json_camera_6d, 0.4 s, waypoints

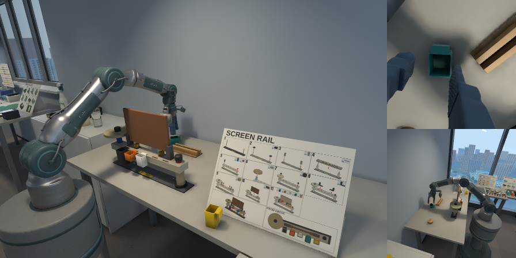R -119 21 1478, 9 94 34, -15 35 -93, 55. Base. Camera 588, -7 -94 -34
{"arm": {"position": [-0.119, 0.021, 1.478], "rotation": [0.985, -0.031, -0.171, -0.150, 0.348, -0.925], "gripper": 0.055}, "base": [0.000, 0.000, 0.000]}

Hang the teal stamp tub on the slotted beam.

{"arm": {"position": [-0.127, 0.005, 1.487], "rotation": [0.570, 0.200, -0.797, -0.807, 0.317, -0.497], "gripper": 0.055}, "base": [0.000, 0.000, 0.000]}
